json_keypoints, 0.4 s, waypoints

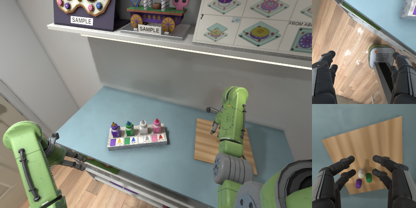R 480 -422 115, -1 0 -100, 78 -62 -1, 40, tips 18 -28 146, 18 28 146, -18 28 146, -18 -28 146. L 396 333 150, 0 0 -100, 0 -100 0, 126, tips 18 74 147, 18 -74 147, -18 -74 147, -18 74 147. Base. Head -10 45. Camera 113 -15 752, 70 -12 -71, -17 -99 0
{"right": {"points": [480.7, -422.7, 234.9, 455.8, -403.5, 115.2, 503.3, -441.0, 114.6], "thumb": [18.3, -28.5, 146.4], "index": [18.4, 28.0, 146.2], "middle": [-18.4, 27.6, 146.3], "ring": [-18.4, -28.2, 146.0]}, "left": {"points": [395.8, 333.4, 270.0, 395.6, 260.4, 150.0, 395.7, 406.5, 150.0], "thumb": [18.4, 74.0, 146.6], "index": [18.4, -74.1, 146.5], "middle": [-18.4, -74.1, 146.5], "ring": [-18.4, 74.1, 146.5]}, "base": [0.0, 0.0, 0.000], "head": [-0.173, 0.784]}

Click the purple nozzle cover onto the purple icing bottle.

{"right": {"points": [425.5, -504.1, 214.9, 399.2, -487.6, 95.1, 450.0, -520.3, 94.7], "thumb": [17.8, -28.0, 146.4], "index": [18.4, 28.5, 146.0], "middle": [-18.4, 27.3, 146.2], "ring": [-18.4, -28.1, 146.0]}, "base": [0.3, 0.3, 0.000], "head": [-0.169, 0.785]}
